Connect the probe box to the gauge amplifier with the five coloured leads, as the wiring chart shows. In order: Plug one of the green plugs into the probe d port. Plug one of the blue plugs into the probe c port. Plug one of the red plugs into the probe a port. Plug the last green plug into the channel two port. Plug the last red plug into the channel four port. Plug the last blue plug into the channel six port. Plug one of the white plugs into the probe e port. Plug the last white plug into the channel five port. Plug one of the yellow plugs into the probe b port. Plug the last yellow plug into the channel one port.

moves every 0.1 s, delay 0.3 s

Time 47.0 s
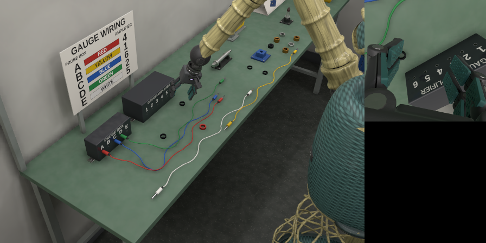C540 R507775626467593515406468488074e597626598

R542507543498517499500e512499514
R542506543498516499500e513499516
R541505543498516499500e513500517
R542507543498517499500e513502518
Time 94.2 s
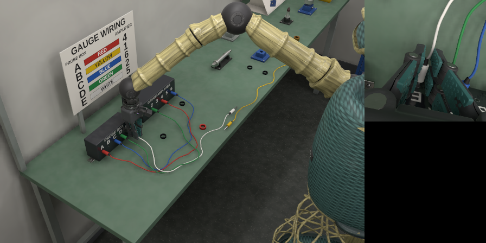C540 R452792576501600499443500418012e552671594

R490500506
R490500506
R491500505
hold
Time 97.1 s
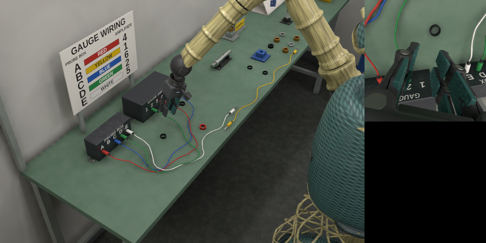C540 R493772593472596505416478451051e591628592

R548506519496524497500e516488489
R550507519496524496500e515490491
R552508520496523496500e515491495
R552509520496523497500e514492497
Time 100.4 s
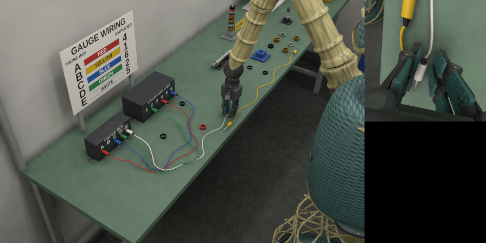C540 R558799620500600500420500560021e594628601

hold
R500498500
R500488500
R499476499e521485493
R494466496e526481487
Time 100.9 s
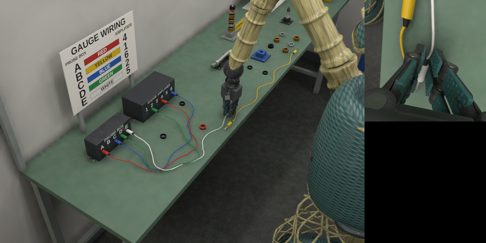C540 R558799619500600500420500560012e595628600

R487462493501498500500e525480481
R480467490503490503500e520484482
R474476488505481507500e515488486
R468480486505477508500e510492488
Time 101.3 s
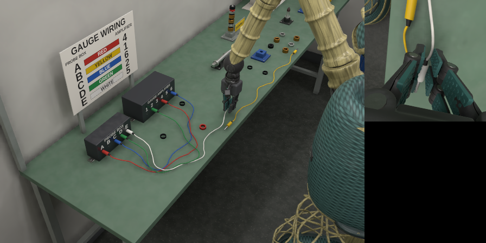C540 R556788619499600500420499560012e604621595

R463480484505477508500e507495489
R461482485506477509500e505497494
R462485488506476509500
R465490494505476507500
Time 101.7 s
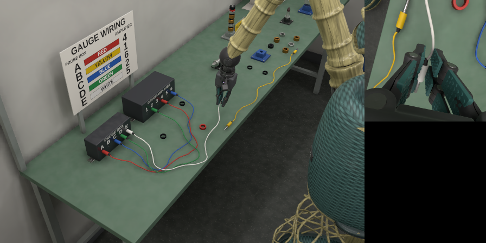C540 R544777613490599506407488535012e609617588

R469495501504476504500
R473499506504476501500
R477501508504476497500
R480504511504475495500
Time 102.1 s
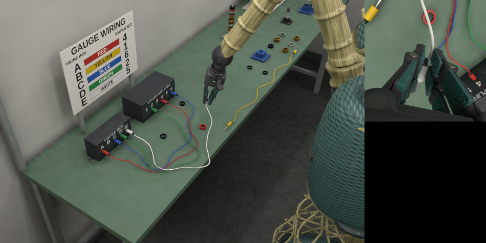C540 R528772609477597508403477499012e609618592

R481506515504475495500
R481508518504476496500e492521540
R482509519504476496500e492522539
R484510518504476495500
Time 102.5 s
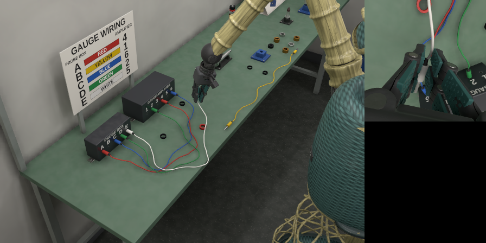C540 R518773614479598506409483462012e605624606

R485510517504476495500
R485511516503478495500
R485514514502482495500
R484521514500490494500
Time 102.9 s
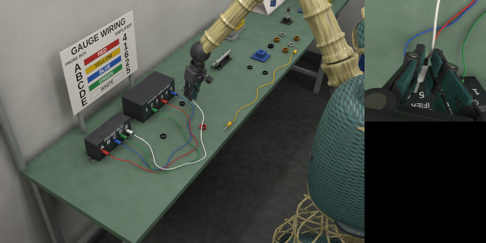C540 R511777622485599504428492431012e602634621

R482526513498497493500
R485526511497500493500
R489521508498500495500e482526512
R495511504499500497500e491515508
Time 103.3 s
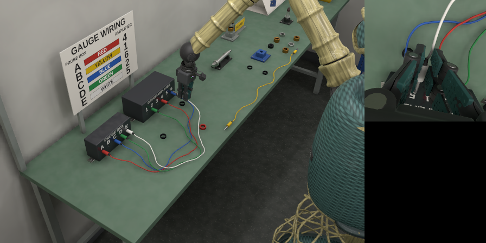C540 R504784629493600503444498417012e594646631

Re497505502
hold
hold
hold
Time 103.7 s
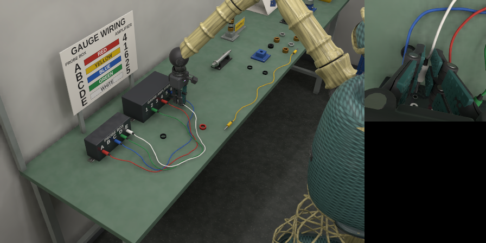C540 R500792632500600500444500417012e589653634

hold
R499499499
R498498499
R497499501
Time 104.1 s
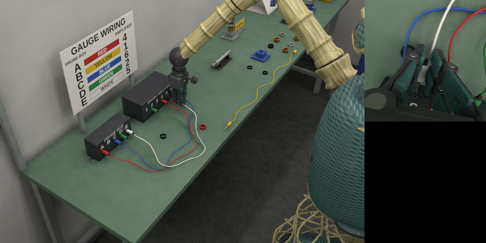C540 R500792632500600500444500417012e589653634

R496499502
R495500503
R495500503
R496500502
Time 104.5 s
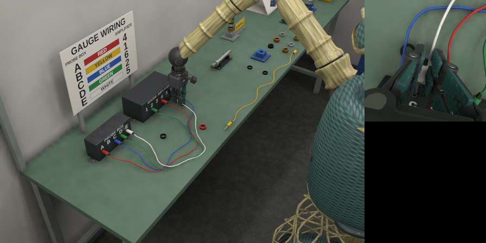C540 R499792632500600500444500417012e588654634

R495499503
R494500503
R495500503
R496500503
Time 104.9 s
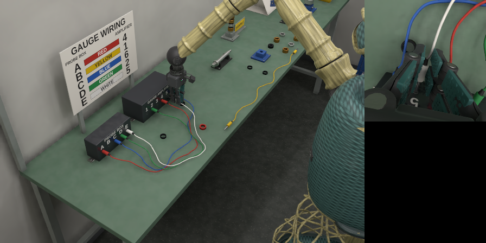C540 R497791633500600500444500417012e587655634

R495500503
R494500504
R494500503
R494500503
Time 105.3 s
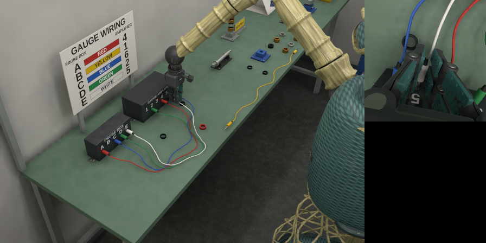C540 R495791635500600500444500417012e586656634

R493500504
R492500505
R491500506
R490500506
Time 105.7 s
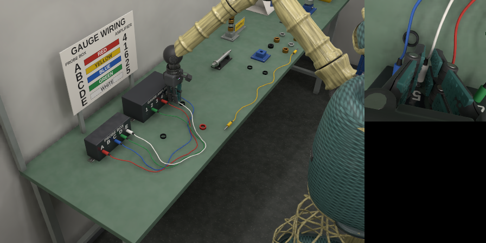C540 R494791636501600500444500417012e585657635

R490500506
hold
R494500503
hold
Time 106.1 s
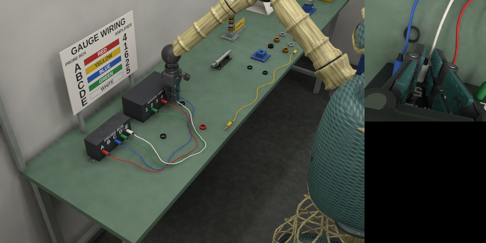C540 R492791637502600499444500417013e584659635

hold
R498500501
R501500499
R502500499
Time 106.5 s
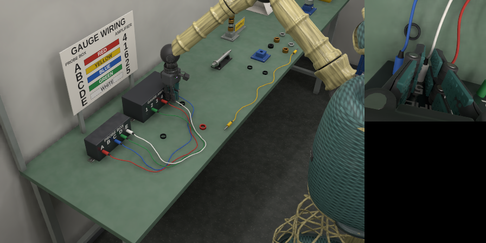C540 R492791637502600499444500417012e584659635

hold
hold
R501499499500500500513
R500499499
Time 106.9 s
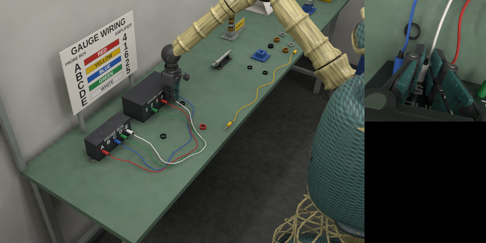C540 R492792637500600500444500417012e585658635

hold
R500497499
R503488497
R507478495e514486500
R513470492501498501500e521480500
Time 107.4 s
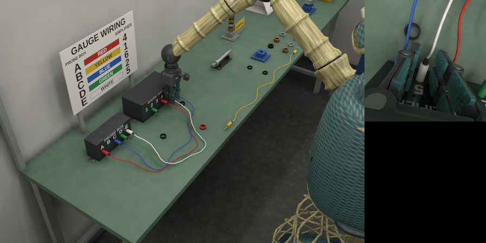C540 R492791637500600500444500417026e585658635

R519468490502495503500
R524474488505488506500
R528481486507482509500
R533485484508480510500
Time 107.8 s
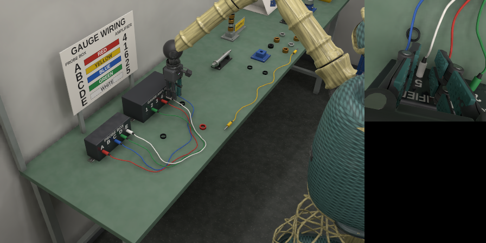C540 R496782635499600501446500416026e594649634

R537488482508480510540e537468487
R540493480507479509540
R540498480506478506540
R536501482505477501535
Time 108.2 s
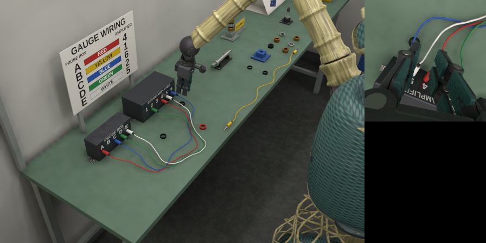C540 R508774628484598509469504405026e609635628

R530503484504476497500e523500515
R529505486503476494500
R530506486503477494500
R530506484503477494500
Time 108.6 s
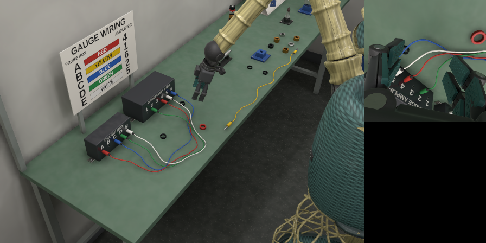C540 R525773620474596510502511401074e621628627

R530507483503476494500e516510522
R532509484503476494500
R533510485502476494500
R533510483503476494500
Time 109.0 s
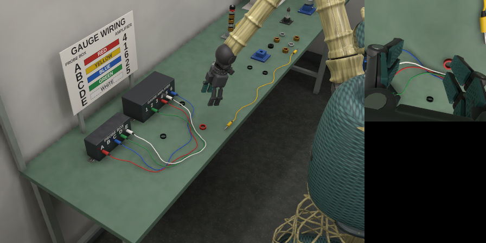C540 R537775613479597506538514409074e628631635

R532509482503477494500e507506510
R528508485503480495500e505506509
R521506490502485496500
R511503495501492498500
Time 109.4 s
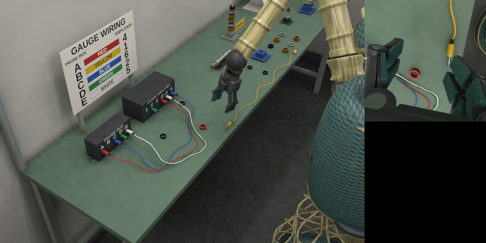C540 R552780606485599504569514429074e633633639

R503501497500497499500
R500500499
hold
R500503500500501499460
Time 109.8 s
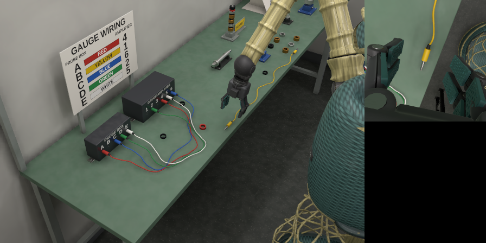C540 R559782602488599504582512444074e634634641

R498517501498500495460
R497532503497500491460
R497535504497500492500e467524513
R498527502498500495500e475519509
